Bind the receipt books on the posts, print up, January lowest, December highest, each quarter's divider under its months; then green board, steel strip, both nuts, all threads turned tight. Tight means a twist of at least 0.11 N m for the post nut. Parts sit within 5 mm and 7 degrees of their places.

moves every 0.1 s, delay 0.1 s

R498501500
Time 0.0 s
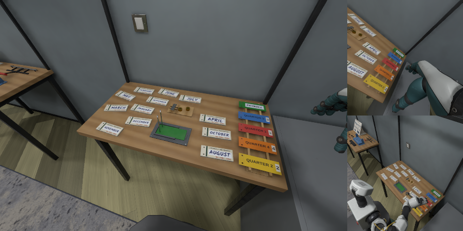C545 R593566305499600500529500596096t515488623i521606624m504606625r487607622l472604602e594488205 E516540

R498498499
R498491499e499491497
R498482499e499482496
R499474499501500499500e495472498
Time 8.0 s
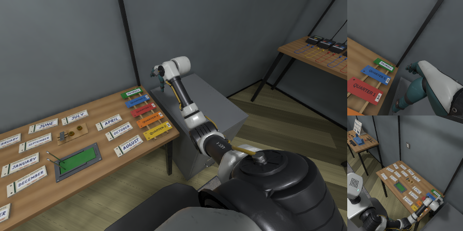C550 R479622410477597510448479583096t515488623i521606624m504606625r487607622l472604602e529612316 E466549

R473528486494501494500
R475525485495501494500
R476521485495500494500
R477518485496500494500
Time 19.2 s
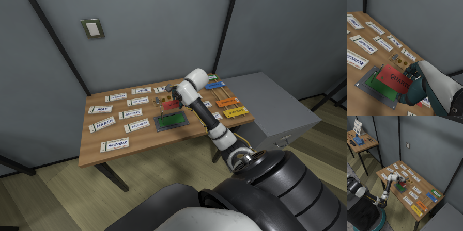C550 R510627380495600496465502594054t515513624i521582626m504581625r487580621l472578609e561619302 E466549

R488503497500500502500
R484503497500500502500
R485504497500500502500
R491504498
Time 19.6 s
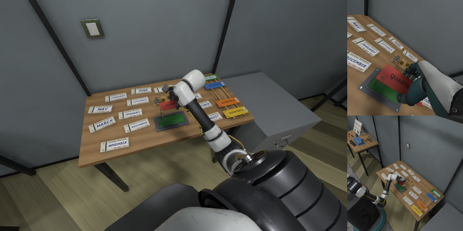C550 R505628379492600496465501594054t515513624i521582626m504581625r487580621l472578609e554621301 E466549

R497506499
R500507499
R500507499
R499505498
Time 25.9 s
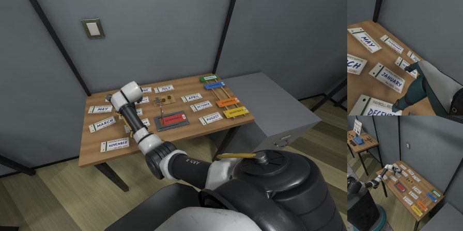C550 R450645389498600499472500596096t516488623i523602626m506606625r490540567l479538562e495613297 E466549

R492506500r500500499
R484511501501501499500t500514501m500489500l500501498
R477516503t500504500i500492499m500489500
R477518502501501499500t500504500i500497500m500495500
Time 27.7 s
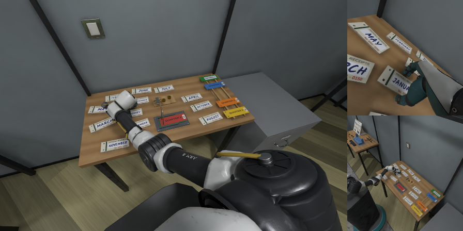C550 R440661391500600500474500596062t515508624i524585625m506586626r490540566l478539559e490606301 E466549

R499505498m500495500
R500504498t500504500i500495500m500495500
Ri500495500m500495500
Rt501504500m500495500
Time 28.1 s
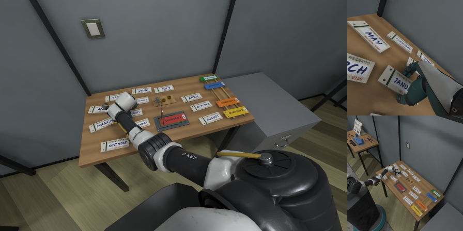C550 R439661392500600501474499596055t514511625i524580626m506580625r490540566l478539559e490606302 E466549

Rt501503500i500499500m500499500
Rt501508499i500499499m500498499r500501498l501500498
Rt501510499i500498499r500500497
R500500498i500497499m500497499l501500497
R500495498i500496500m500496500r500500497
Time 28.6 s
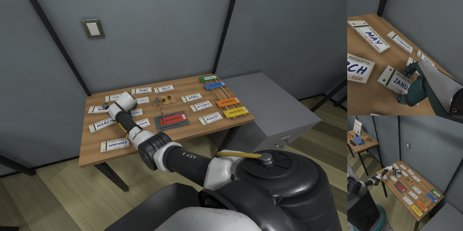C550 R439661392500600500474500596053t515512624i524580625m506580625r490540564l479539557e490606302 E466549

R500488498i500495500r500500497l501500497
R500483498
R500487498i499495500r500500497l500500498
Rm500496499l500500498
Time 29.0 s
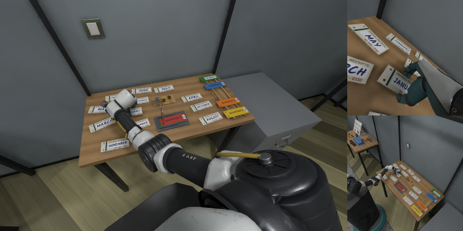C550 R440656391500600500474499596052t515512624i524579625m506579626r491540560l479539555e490606300 E466549

hold
Rr499501498l500501498
hold
R502494498
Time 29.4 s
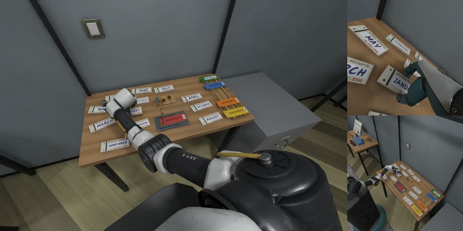C550 R440656391500600500474500596052t515512624i523579625m506579625r490541558l479540552e490606300 E466549

R506484497r500501499l500501499
R514473494
R524464491
R531459488r500502499l500501500
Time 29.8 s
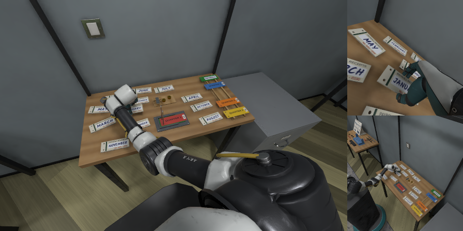C550 R445646390499600501474499596052t515512624i523579625m506579625r490541557l478541551e492610297 E466549

R534457488500499499500
R536459487
R539463486
R544471484499499500500
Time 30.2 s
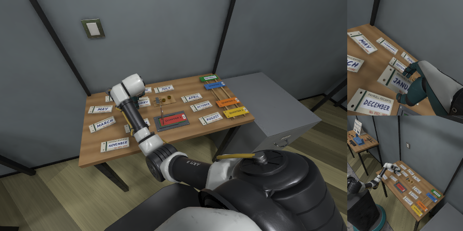C550 R459630385500600501473499596052t515512624i523579625m506579625r490543556l478542551e497615295 E466549

R548482483
R552491482
R553497481500499499500
R546501484
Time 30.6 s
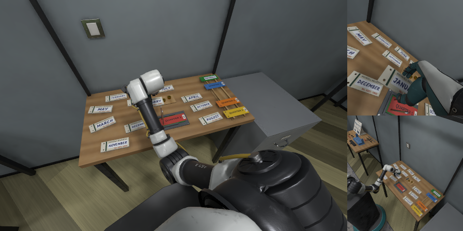C550 R479625378499600501472499596052t515512624i523579625m506579625r490543556l478542551e511623294 E466549

R535506488
R520509492
R508510496t499509499
R501509498
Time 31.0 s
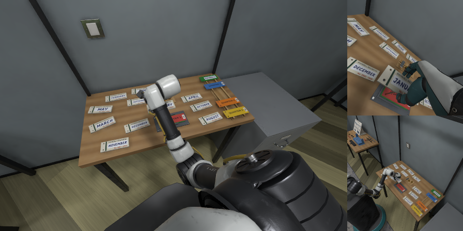C550 R489627374500600501471499596052t515512624i523579625m506579625r490543556l478542551e521627292 E466549

R499509499
R500508499
R500507499
Rt501508500
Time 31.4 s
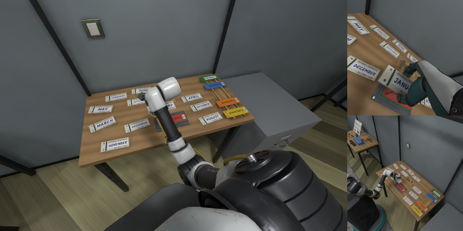C550 R489629375500600501471499596052t514512624i523579625m506579625r490543556l478542551e522627291 E466549

hold
hold
R500497499t502512499i500495499m500495499
R502490499t502513499i500494499
R511489503m500494499
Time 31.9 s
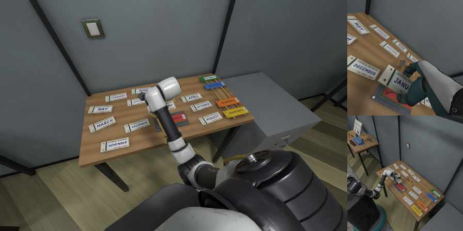C550 R489628375500600501471499596052t514512624i524579625m507579625r490543556l478542551e522627292 E466549

R523492507l500500499
R534497510500501500500
R538500512
R533501510501501500500
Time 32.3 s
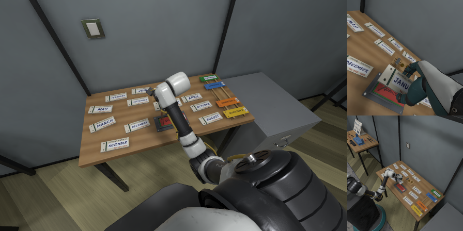C550 R501626379500600501472499596052t515512624i524579625m507579625r490543556l478542551e538625298 E466549

R524500507
R511500502
R503500500
hold
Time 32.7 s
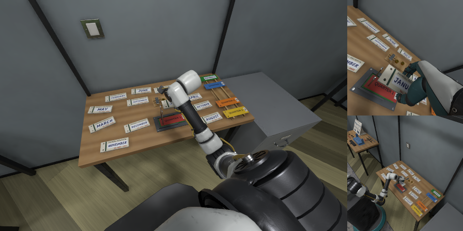C550 R507626380500600501473499596052t515512624i524579625m507579625r490543556l478542551e548623299 E466549

hold
hold
hold
R494502498500500499500
R489503496500500498500
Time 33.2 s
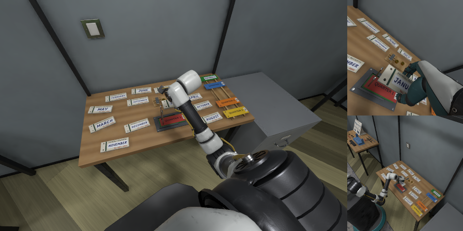C550 R507626381500600501473499596052t515512624i524579625m507579625r490543556l478542551e547624299 E466549

R485503495500499498500
R486503495500499498500
R491504497
R497505498
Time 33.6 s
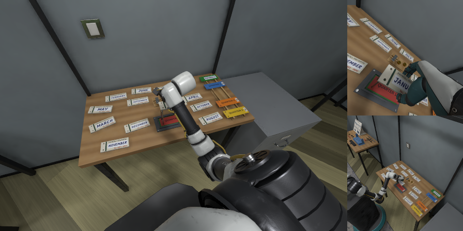C550 R502627379503600501472500596052t515512624i524579625m507579625r490543556l478542551e538625298 E466549

R500507499
R500508498
hold
hold
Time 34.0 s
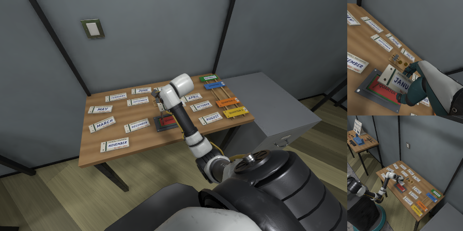C550 R502630379503600501472500596052t515512624i524579625m507579625r490543556l478542551e538626296 E466549

R500500499
hold
hold
R500506499
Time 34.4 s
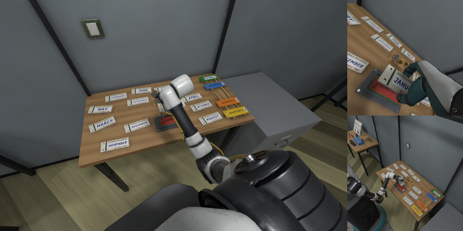C550 R502630379503600501472500596052t515512624i524579625m507579625r490543556l478542551e539626296 E466549

R500511499
hold
R499503499
hold
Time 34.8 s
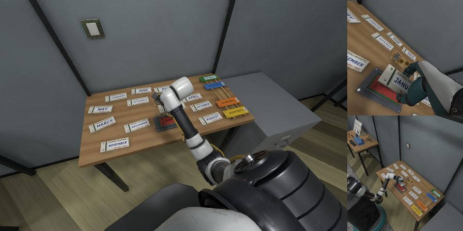C550 R502633379503600501472500596052t515512624i524579625m507579625r490543556l478542551e539627295 E466549

hold
hold
R500508499
R500517498
R500524498
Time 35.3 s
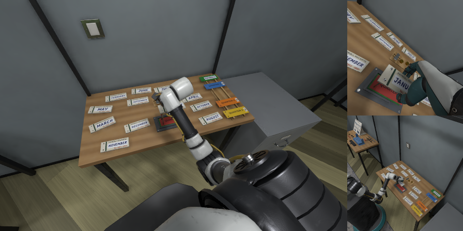C550 R502635379503600501472500596052t515512624i524579625m507579625r490543556l478542551e540627294 E466549

R499526498
R499527499
R499527498
R500527499
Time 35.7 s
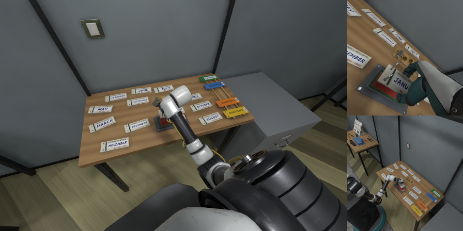C550 R502645379503600501472500596052t515512624i524579625m507579625r490543556l478542551e540629289 E466549

R500526499
R500523499
R499518499t501509500i500496500m499496500
R499511499t500503500i500499500m500499500
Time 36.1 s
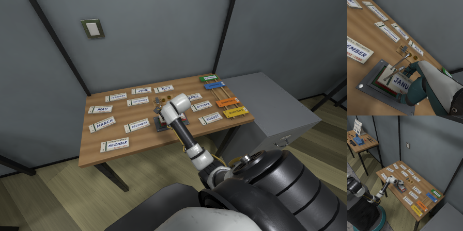C550 R502655379503600501472500596052t515512624i524579625m507579625r490543556l478542551e541630286 E466549

R499505499t500499500i500501500m500501500
Rt500497500i500503500m500503500
Rt500495500i500505500m500505500
Rt500495500i500506500m500506500r500498503l501498504
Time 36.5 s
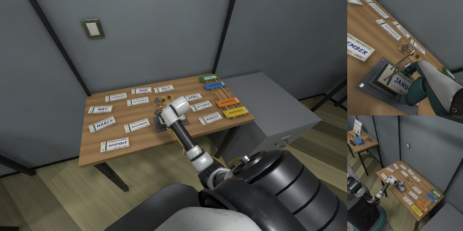C550 R502657379503600501472500596056t515510624i524581625m506581625r490543556l478542551e540630286 E466549

Rt500498500r500499503l500499503
R500501499r500498507l501498506
R499495499l500499503
R499484501r500500504l500500502
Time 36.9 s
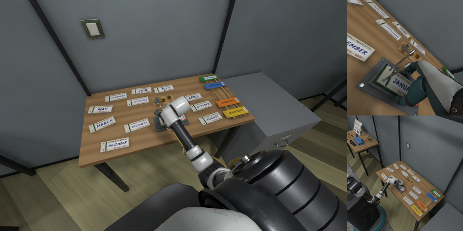C550 R502657379503600501472500596065t515507624i524586625m507586625r490541561l478540555e541630286 E466549

R496468505500501500500r500500502l500500502
R494456509r500500502
R491449512500502501500
R490447514500502501500l501500502
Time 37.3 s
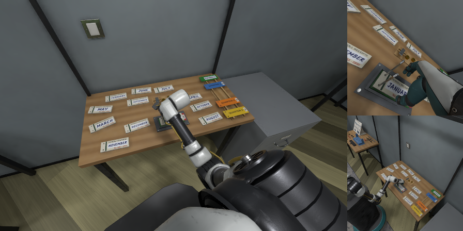C550 R500643382503600501473500596065t515507624i524586625m507586625r490541565l478539558e537627294 E466549

R486454520500503501500r500499501
R480465529500503500500
R476487535500503500500
R476511534500502500500
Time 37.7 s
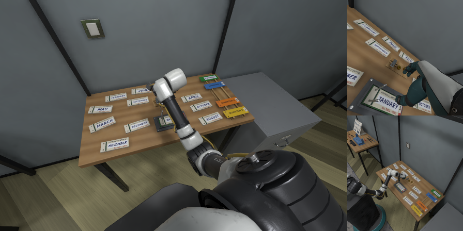C550 R494626392502600501477500597065t515507624i524586625m507586625r490540566l479539559e525619306 E466549

R481534528500502501500
R487547519500502501500
R493549511501502501500
R495542506501502501500
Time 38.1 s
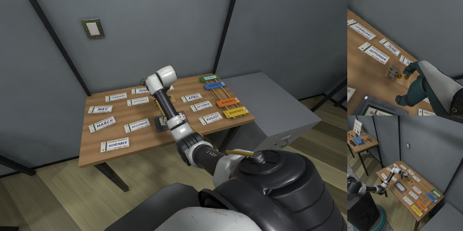C550 R488639402501600499479501598065t515507624i524586625m507586625r490540566l479539560e520617308 E466549

R497528503
R498513501
hold
hold
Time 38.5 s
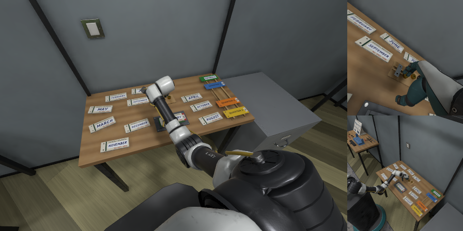C550 R487648404500600500481500598065t515507624i524586625m507586625r490540566l479539560e519617307 E466549

hold
hold
B504503502
B512507504
R498501499 B521512507
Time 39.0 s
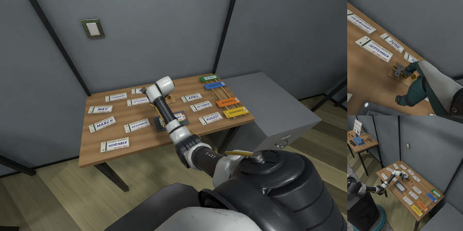C550 R486648404500600500481500598065t515507624i524586625m507586625r490540566l479539560e517617308 E466549

B530517510
B536522513
B541525515
B544526516
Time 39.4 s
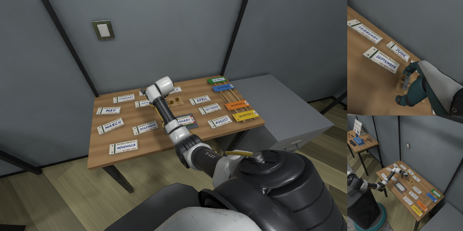C550 R486649404500600500481500598065t515507624i524586625m507586625r490540566l479539560e516617308 E466549

B547527517
B546528517
B543526515
B541524515
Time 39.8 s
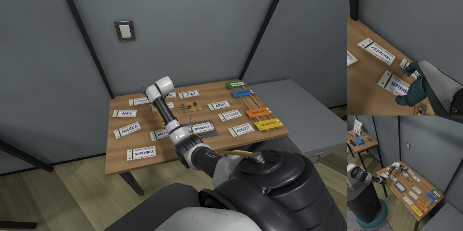C551 R485650400500600499481501598065t515507624i524586625m507586625r490540566l479539560e514617300 E466549

B535521513
B529518511
B521513508
R502501500500500500500 B513507505
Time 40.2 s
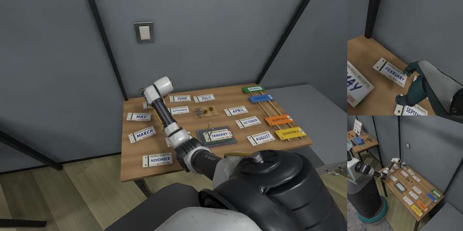C551 R485648398500600500481500598065t515507624i524586625m507586625r490540566l479539560e517618299 E466549

hold
hold
hold
hold
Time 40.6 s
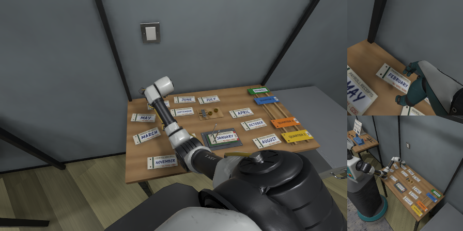C551 R485648399500600500481500598065t515507624i524586625m507586625r490540566l479539560e516618299 E466549

hold
hold
R499500498
hold
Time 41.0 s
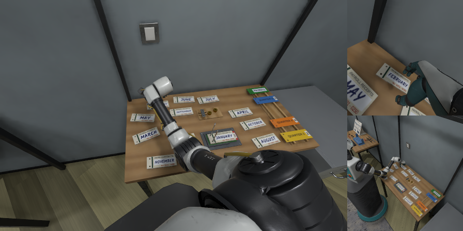C551 R484648399500600500481500598065t515507624i524586625m507586625r490540566l479539560e516618299 E466549

hold
hold
R495503504500500500500
R489507509
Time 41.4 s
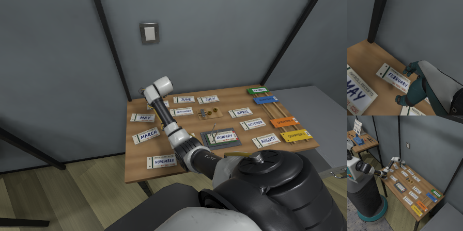C551 R484648399500600500481500598065t515507624i524586625m507586625r490540566l479539560e515618300 E466549

R487513510
R490515507501501500500
R495511503
hold
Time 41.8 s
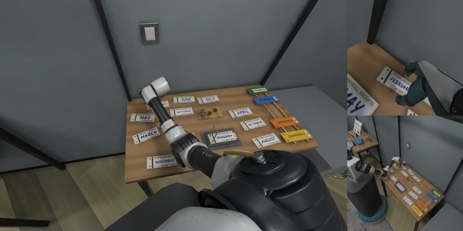C551 R480653403500600500482500598065t515507624i524586625m507586625r490540566l479539560e512615302 E466549

hold
R499500497
hold
hold
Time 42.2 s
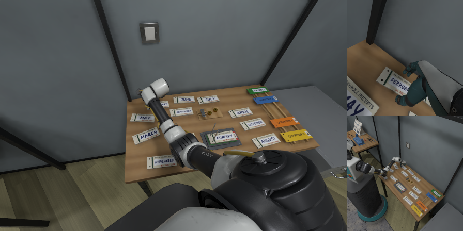C551 R480653404500600501482499598065t515507624i524586625m507586625r490540566l479539560e512615302 E466549

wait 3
R498507499500499500500
R498515501
R498519501
R499516499t500505500i500495500m500495500
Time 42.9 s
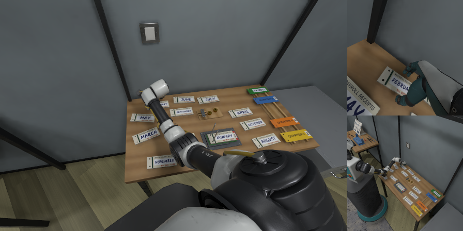C551 R479657404500600500482500598065t515507624i524586625m507586625r490540566l479539560e511614302 E466549

R499510498
Ri500495500m500495500
R500503496t500504500i500495500m500495500
Rt500504500i500495500m500495500
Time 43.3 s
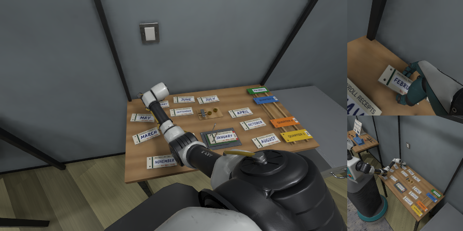C551 R479660405500600501482499598057t515510624i524581625m507582625r490540566l479539560e511614302 E466549

R500503497t500505500m500495500
Rt501503500i500499500m500499500
Rt501508500i499498500m500498500r500501498l500500498
R500502497t501509499m500498499r500500497
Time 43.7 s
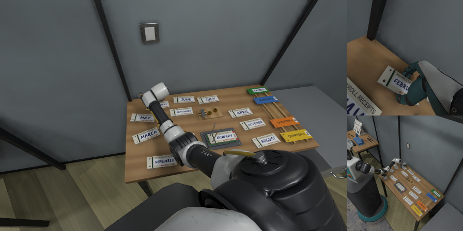C551 R479660405500600501482499598054t515510624i524579625m507579625r490540566l479539559e511614303 E466549

R500499497t501510499i499496499m500497499r500500497l501500497
R500494497m500496499r500500497
R500487497i500494500r500500497l501500498
R499482497r500500497l500500498
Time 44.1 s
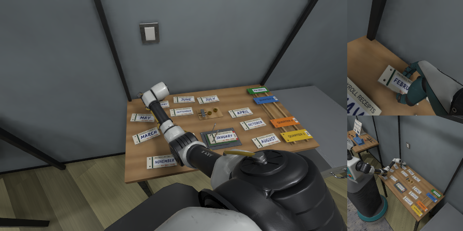C551 R479658405500600500482500598052t515512624i524579625m507579625r490540562l479539556e511614302 E466549

R499487497
Rr500500497l500500498
hold
Ri499495499r500501498l500501498
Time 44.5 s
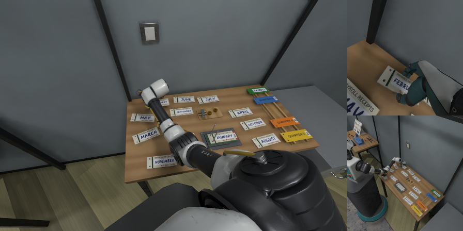C551 R479655405500600500482499598052t515512624i524579626m507579625r491540559l479540554e511614303 E466549

hold
R502493497500499500500
R506483495500497500500t500509500r499501499l500501499
R515472493500496500500
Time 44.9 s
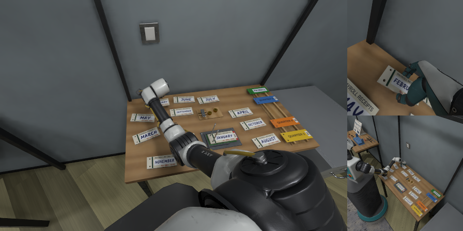C551 R480652404499600500480499598052t515512624i524579625m507579625r490541558l479541552e513614302 E466549

R525465489500494500500
R533460486500493500500i500496500r500502499
R536459485500493499500
R537459485500493499500
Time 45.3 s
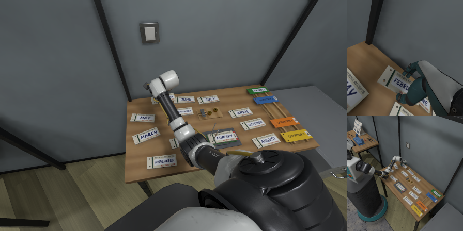C551 R492637400500600501473499596052t514512625i524579626m507579625r490543557l478541552e524617303 E466549

R536460485499493500500
R532464487499494500500
R526470489499495500500
R517481492499496500500
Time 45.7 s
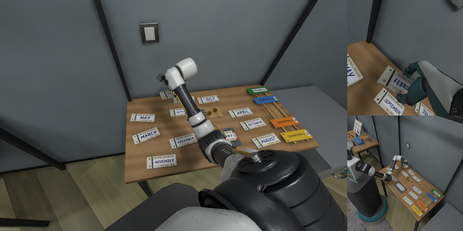C551 R505623395499600501465499594052t514512625i524579626m507579625r490543557l478541552e541615306 E466549

R507491495
hold
hold
hold
